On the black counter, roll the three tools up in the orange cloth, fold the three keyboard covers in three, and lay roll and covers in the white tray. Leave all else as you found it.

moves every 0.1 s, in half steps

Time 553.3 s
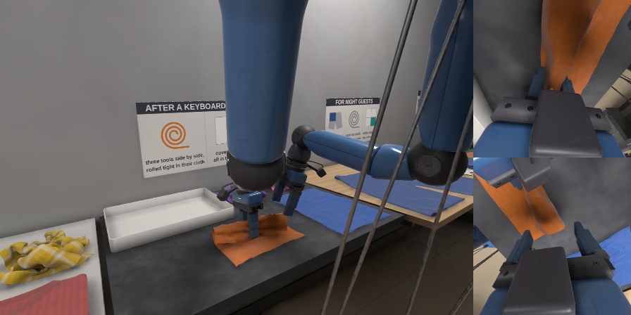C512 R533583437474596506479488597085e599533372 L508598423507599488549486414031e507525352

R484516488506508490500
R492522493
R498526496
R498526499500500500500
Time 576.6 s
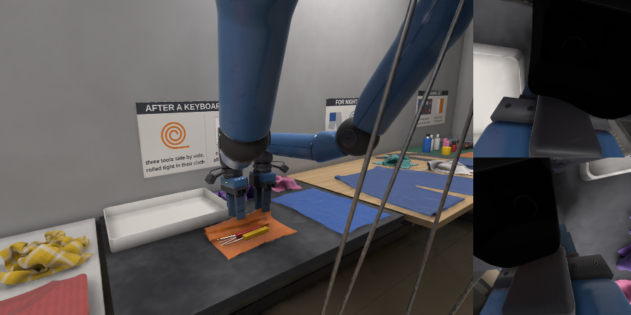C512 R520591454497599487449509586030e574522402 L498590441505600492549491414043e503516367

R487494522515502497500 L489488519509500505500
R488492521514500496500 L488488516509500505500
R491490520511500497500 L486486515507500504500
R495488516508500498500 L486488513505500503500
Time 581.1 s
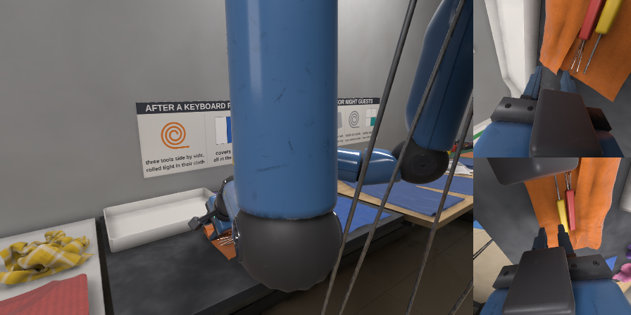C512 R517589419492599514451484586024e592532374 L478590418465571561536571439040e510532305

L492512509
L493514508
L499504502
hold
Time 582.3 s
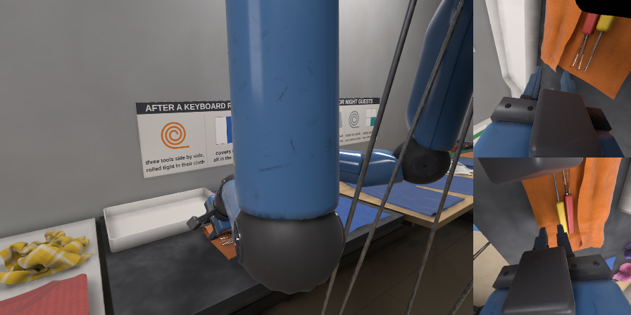C512 R516591419491598517451481585018e593532374 L478588417465571561536571439040e510532304

R496510500505500503500 L504478481
R496512500507500504500 L504480481498500499500
R496512500505500503500 L504482481497502498500
R496512500503500502500 L498484483491500495500
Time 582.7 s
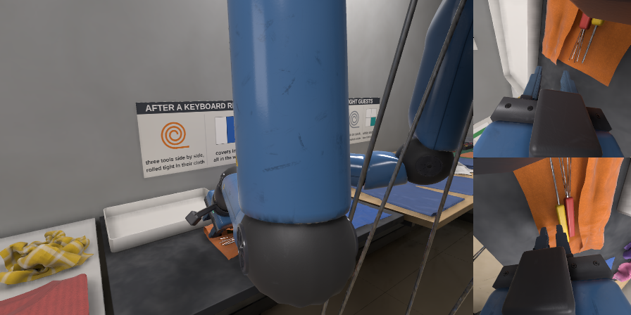C512 R515593419489597520451477584018e594532373 L479584412466573560536569437040e511531299

R497512501 L496490484486500492500
R500514500502500501497 L497492485484500491500
R500514500 L497494485483500490500
R500514500 L498494487483500490500
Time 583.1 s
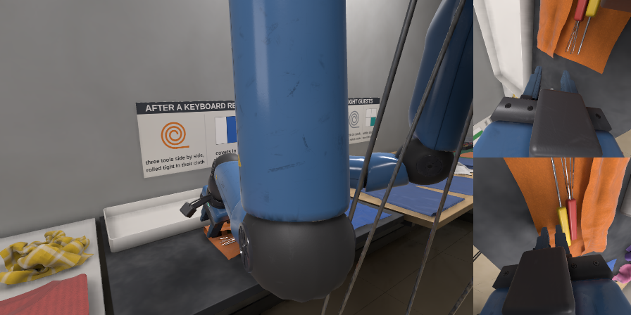C512 R515597419488597522452475584015e594532373 L478582409472582550541558429040e511532301

R500510500 L497494489484500491500
R500506500 L498496492487500495500
R500504500 L499498495492500498500
hold
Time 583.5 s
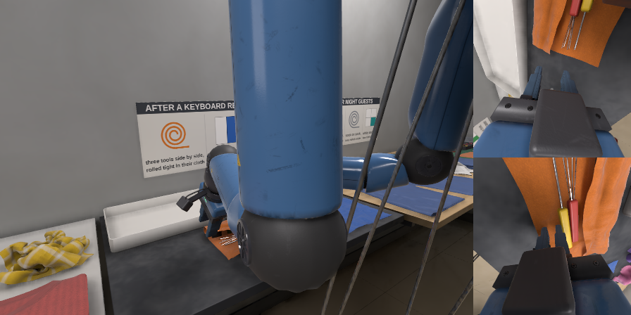C512 R515598419488597522452475584015e594532373 L478582407475586543543550425040e511532304

hold
hold
R501500498497500498506
R502500497493500496510
R503502495493500496500
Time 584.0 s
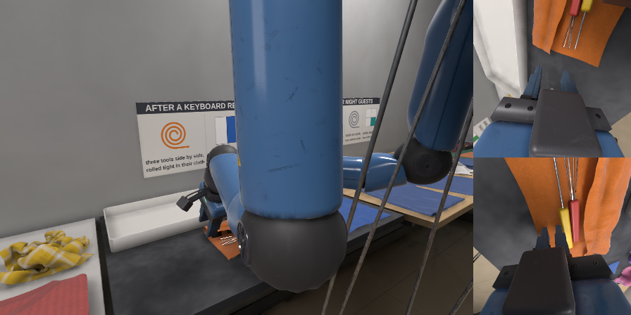C512 R515598418489598519451478584015e593532373 L478582407475586543543550425040e511532304

R503500495493500496515
R506502494493500496500
R503502495495500497505
R503502495495500497500
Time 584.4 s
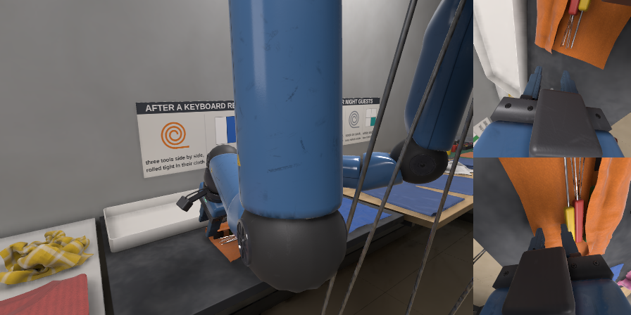C512 R516598417492599514451483585035e592532374 L478582407475586544543550425040e511532304

R503502495497500498505
R503502495497500498500
R504502493497500498505
R503502495497500498500
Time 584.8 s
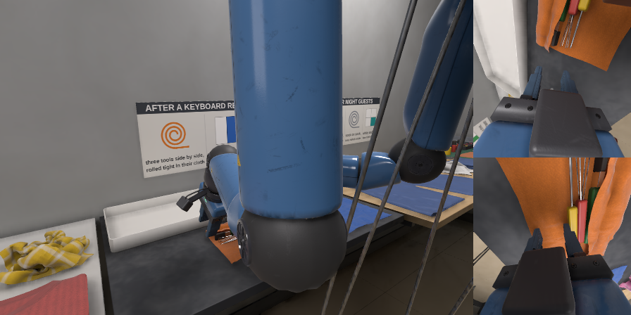C512 R516598416493599511451487586044e591532374 L478582407475586544543550425040e511532304

R503502495497500498505
R503502495
R503502495498500499505
R506502494
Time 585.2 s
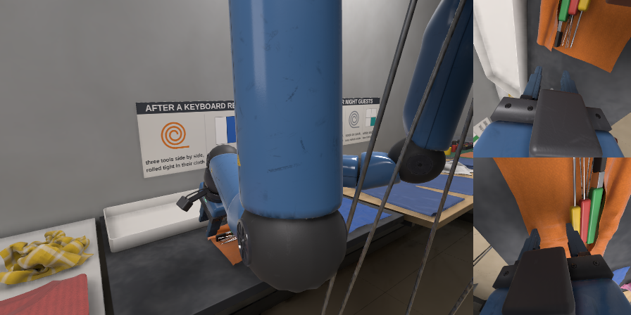C512 R517598415495599509450489586054e591532375 L478582407475586544543550425040e511532304

R505502496498500499505
R503502495
R503502495498500499505
R503502495
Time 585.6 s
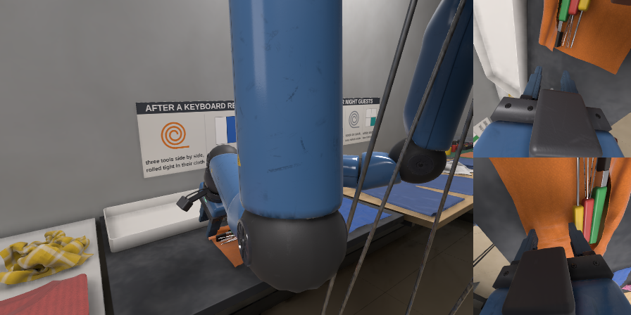C512 R517598414495600508450491586064e591532374 L478582407475586544543550425040e511532304

R503502495500500500505
R503500495500500500500
R503502495498500499505
R503502495
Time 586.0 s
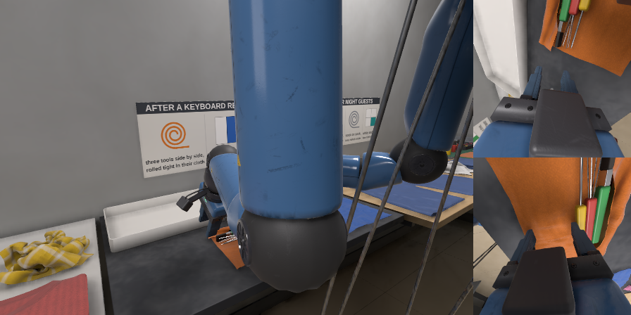C512 R518598413496600507450492586073e592532374 L478582407475586544543550425040e511532304

R503500495500500500505
R503500495
R503500495500500500505
R503502495
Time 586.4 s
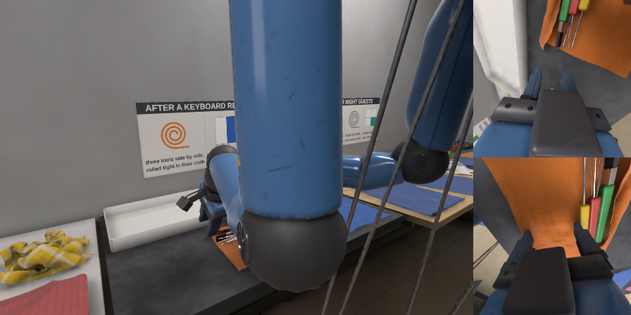C512 R519598412496600506450493586083e592532374 L478582407475586543543550425040e511532304

R503502495500500500505
R503502495
R503502495498500499500
hold
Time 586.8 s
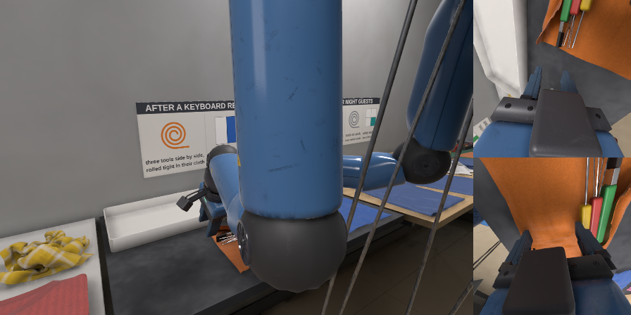C512 R519598411497600505450494587088e593532374 L478582407475586544543550425040e511532304

hold
R500500500
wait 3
L500500500499496497520
L497500501500490496500
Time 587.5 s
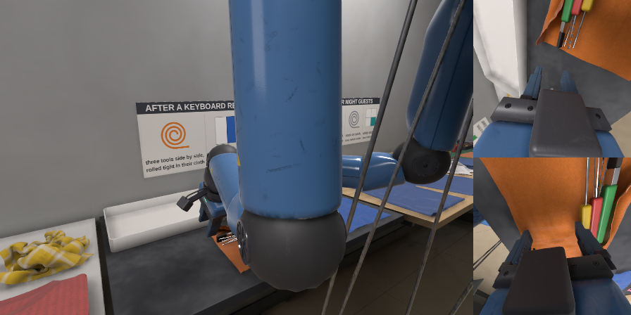C512 R519598411497600505450494587088e593532374 L478582407475587543544550425040e511532304

L497502501499484495500
L498502499498478492500
L496502500497472489500
L496504500495468488500
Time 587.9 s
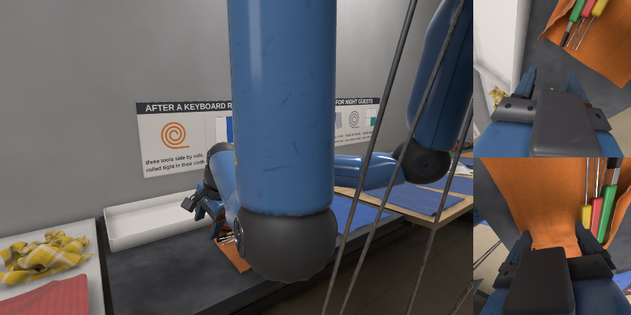C512 R519598411497600505450494587088e593532374 L477582407474589538559546433060e510533307

L496504500495466488500
L496504500496464486500
L496504500496466486500
L496504500495466488500
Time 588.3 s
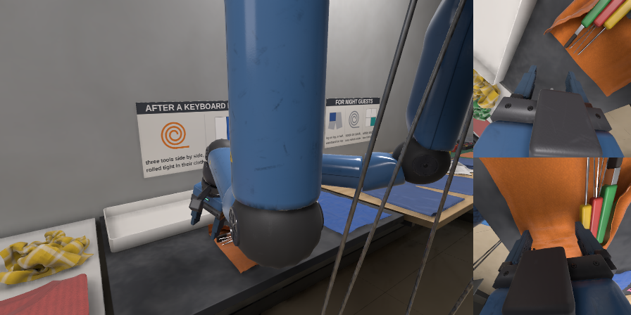C512 R519598411497600505450494587088e593532374 L476583407474592528579537451060e509533313

L497504501497466489500
L497504501498466487500
L497504501496466486500
L497502501496466486500
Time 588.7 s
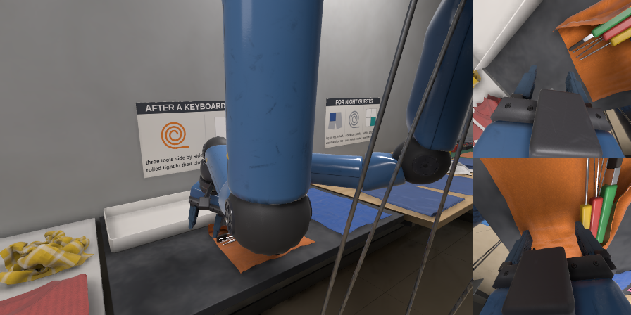C512 R519598411497600505450494587088e593532374 L475584408477596518593526476060e507533319

L497502501495466488500
L496504500495466488500
L497504501496466486500
L499502502498466487500
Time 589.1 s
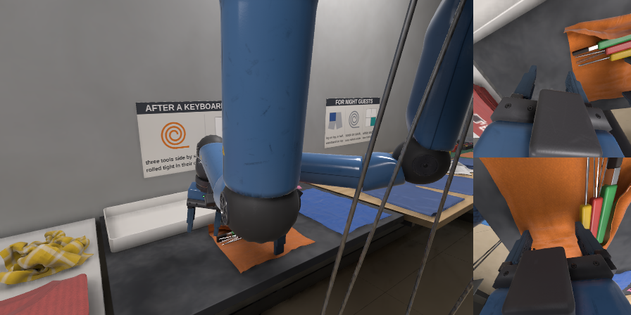C512 R519598411497600505450494587088e593532374 L475585408483598510599516501060e506532325

L497504501497466489500
L497502501495466488500
L499502502496466486500
L499504502498466487500
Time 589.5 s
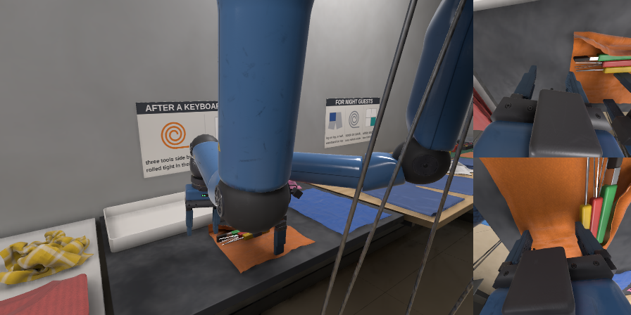C512 R519598411497600505450494587088e593532374 L474586408491600504596508527060e504532329

L499504502498468487500
L499506502495470488500
L497512501496474491500
L499518502499482495500
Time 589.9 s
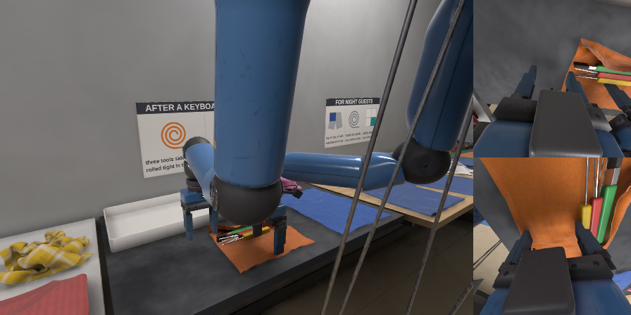C512 R519598411497600505450494587088e593532374 L474588408499600500588501547060e502531333

L500524500500490496500
L500530500
L500530500500498500500
L500526500
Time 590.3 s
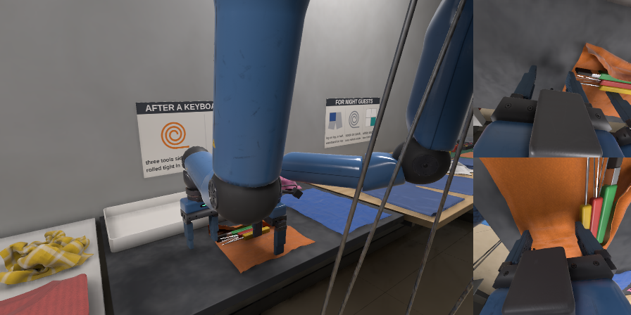C512 R519598411497600505450494587088e593532374 L474595409500600500586500550060e502531334

L500520500
L500512500
hold
hold
hold
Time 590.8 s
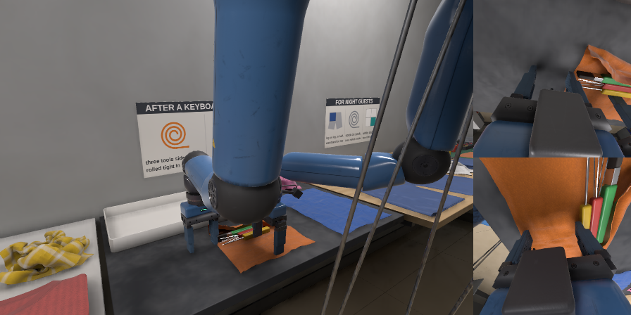C512 R519598411497600505450494587088e593532374 L474597409500600500586500550060e501531334

L504500500
L508500502
L510500506
L514500508
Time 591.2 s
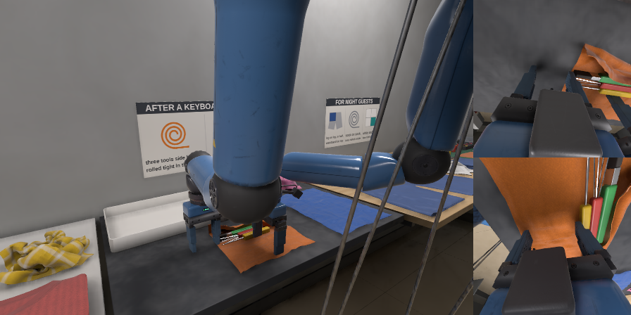C512 R519598411497600505450494587088e593532374 L475597410500600500587500550060e502531334

L514500508
L514500508
L515500506
L515500506
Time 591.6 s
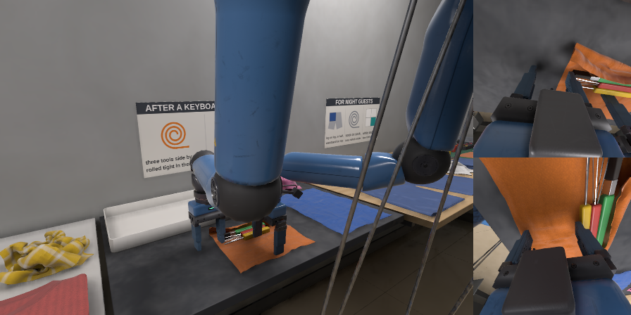C512 R519598411497600505450494587088e593532374 L479597411500600500587500550060e502530335

L514500508
L514500508
L514500508
L514500508
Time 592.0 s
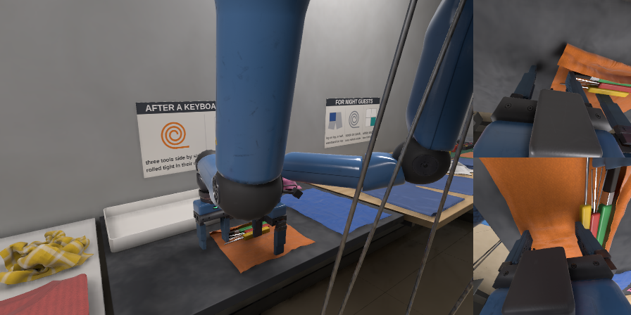C512 R519598411497600505450494587088e593532374 L482597413500600500586500550060e503530336

L510500506
L507500504
L505500503
hold
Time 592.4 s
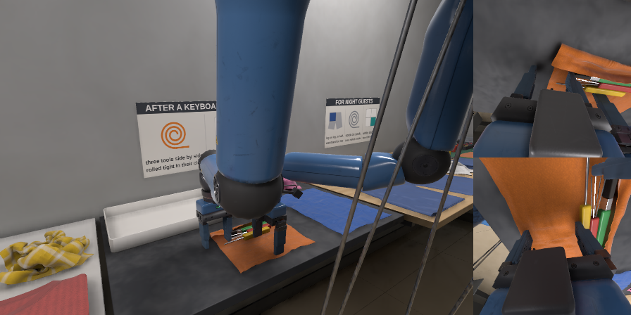C512 R519598411497600505450494587088e593532374 L483597414500600500587500550060e503530337

hold
hold
L494498494
L487498490
L478500487
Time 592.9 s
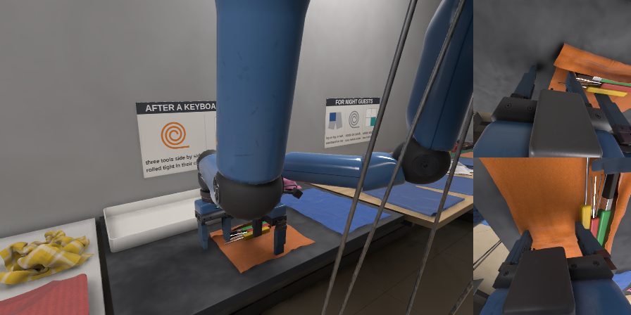C512 R519598411497600505450494587088e593532374 L482597413500600500586500550060e503530336

L472500484
L476498481
L483498481
L492500482
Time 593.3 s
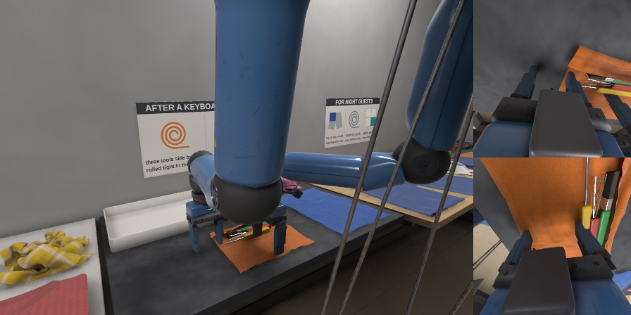C512 R519598411497600505450494587088e593532374 L477597409500600500587500550060e502531333

L502500485
L508500486
L512500488
L513500498
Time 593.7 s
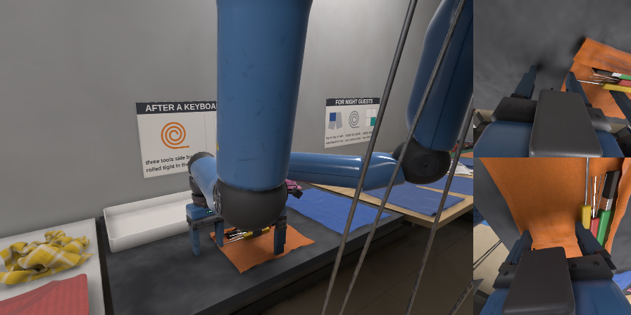C512 R519598411497600505450494587088e593532374 L478597406500600500587500550060e503531330

L514500504
L515500506
L514500508
L514500508
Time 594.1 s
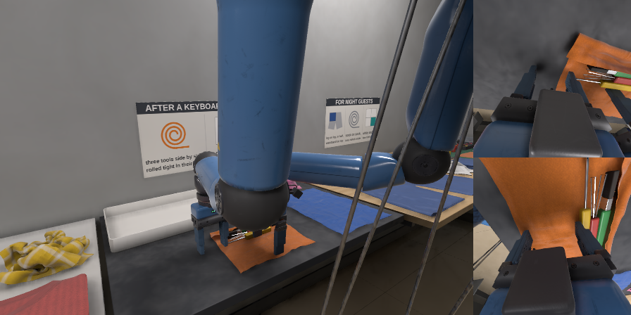C512 R519598411497600505450494587088e593532374 L481597407500600500587500550060e504531331

L514498508
L516498509
L514500508
L510500506
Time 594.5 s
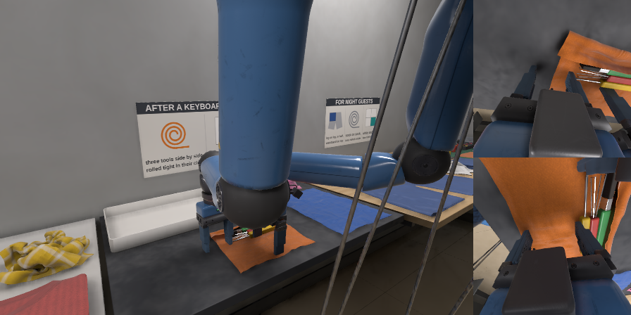C512 R519598411497600505450494587088e593532374 L484597409500600500587500550060e504531332

L510500503
hold
hold
hold
hold
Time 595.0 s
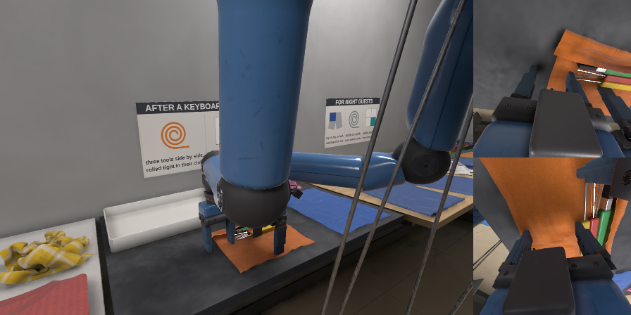C512 R519598411497600505450494587088e593532374 L485597409500600500587500550060e504531332

R502494501 L497496501
R503486499 L496490500
R504474500 L494482499500502500500
R505466503500500500494 L492478498500504500494
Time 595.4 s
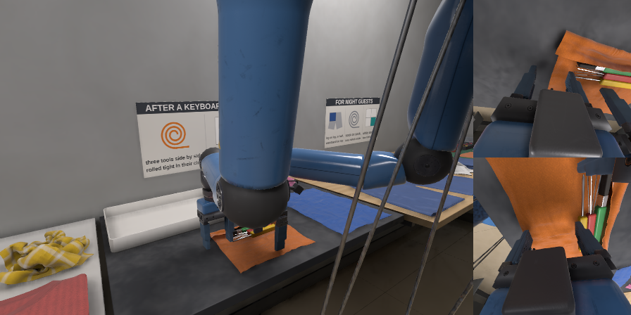C512 R520594411497600505450494587088e594532373 L484595409500600500587500549060e504531332

R506466510498500499500 L491478499500510500500
R505470515 L493480505500518500500
R504478521 L497484510500526500500
R504486525498500499494 L498488511500530500494
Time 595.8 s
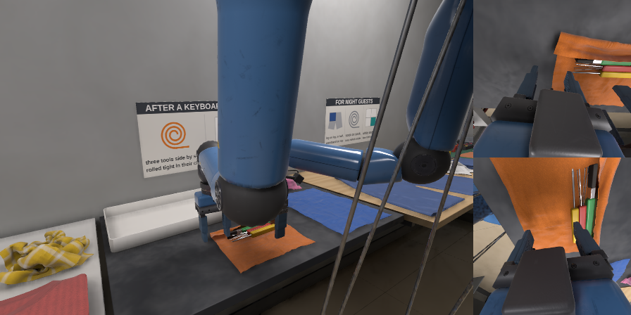C512 R521588415497600504450495587076e593532374 L483591410500600500594500535049e504531333

R503492527 L500490512500534500500
R503494527499500497494 L502490513500536500494
R503492527 L503490511500534500500
R502492529500500500494 L501490510500534500494
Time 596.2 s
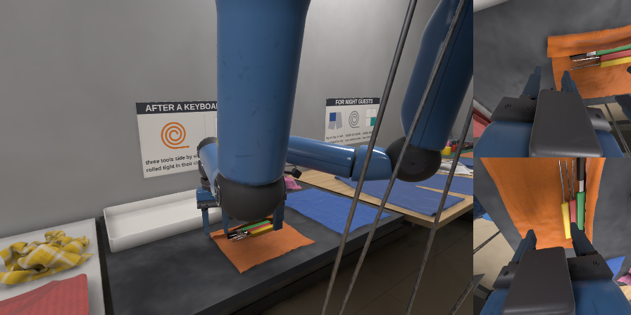C512 R522587421498600503450496587064e590532376 L483589413500600500600500509037e503530335

R502492529 L501492510500534500500
R503492527500500500494 L500492512500534500494
R503494527498500499500 L502490513500536500500
R503494530498500499494 L502490513500536500500
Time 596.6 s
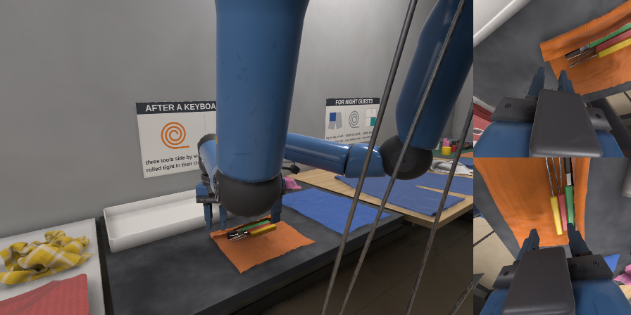C512 R522585427498600502450497587052e588531379 L484587416500600500598500481030e503530338

R502492529 L500492512500534500500
R503492527500500500494 L500492512500534500500
R503492527 L501490510500534500500
R503492527498500499494 L501490510500534500500
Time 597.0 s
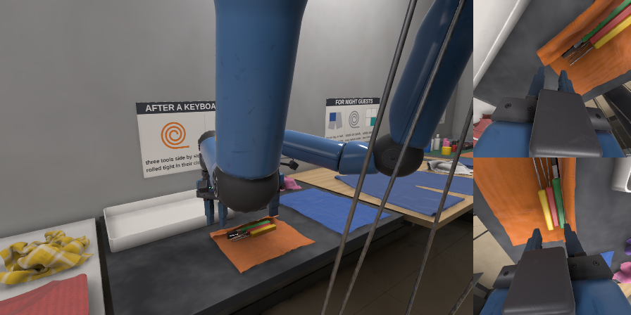C512 R523584434498600502450498587040e586531382 L484585418500600500590500456030e502529340

R503492527 L502490513500534500500
R504494528501500498494 L502490513500534500500
R503494527501500498500 L500492512500534500500
R503492527498500499496 L500492512500534500500
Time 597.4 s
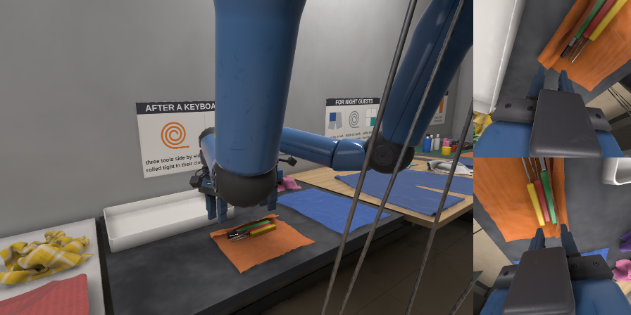C512 R523582440500600501450499587030e583530385 L484583421500600500575500434030e502528343

R503492527 L501490510500534500500
R503492527 L501490510500534500500
R502494524 L501492510500532500500
R501494522 L502492508502526501500
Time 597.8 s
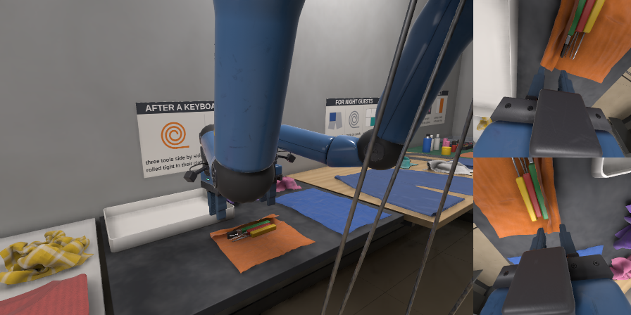C512 R524581446500600501450499587030e581528389 L484581423500600500556500417030e502527345

R501496514 L501494505502518501500
R502496508498500499500 L501496503500512500500
L501498503
hold
